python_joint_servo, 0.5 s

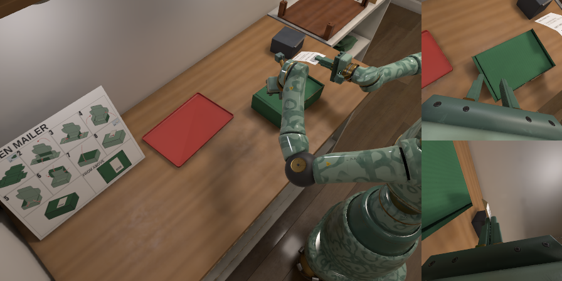R joints 40 36 -70 112 -13 -81 18, 551 -142 145, 99 0 -14, 14 0 99, 0. L joints 60 34 -54 99 86 -93 36, 555 122 153, 37 -34 -86, -68 -73 -1, 36. Torso joints 382. Base. Camera 156 873 989, 41 -42 -81, -72 -70 0
right.servo_j([0.705, 0.621, -1.214, 1.956, -0.223, -1.411, 0.316])
right.gripper.move(0.000)
left.servo_j([1.050, 0.588, -0.941, 1.730, 1.494, -1.619, 0.636])
left.gripper.move(0.036)
torso.move(0.382)
base.move(0.000, 0.000, 0.000)

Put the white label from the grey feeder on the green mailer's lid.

right.servo_j([0.613, 0.403, -1.224, 1.968, -0.259, -1.649, 0.292])
left.servo_j([1.051, 0.586, -0.942, 1.729, 1.493, -1.620, 0.637])
